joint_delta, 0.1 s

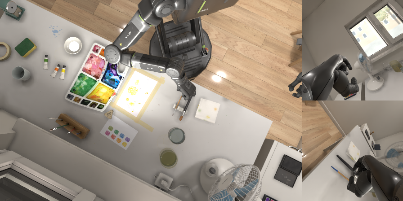R joints 20 51 -32 135 30 -74 4, 395 -203 56, 24 -25 -94, 71 70 -1, 7, tips 17 31 107, 18 63 108, 6 43 75, -10 40 66, -21 39 60. L joints 103 67 -100 110 24 5 71, 550 157 321, 49 -60 -63, -47 42 -78, 15, tips 17 -26 106, 17 -68 108, 6 -44 75, -10 -40 66, -22 -39 59. Torso joints 241. Camera 463 -409 1149, -8 3 -100, 31 95 0

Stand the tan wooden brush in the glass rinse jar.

R475495491473477542491501t500500500i500500500m500500500r500500501l500500500 L500500500500500500500501t500499500i500500500m500500499r500500499l500500500
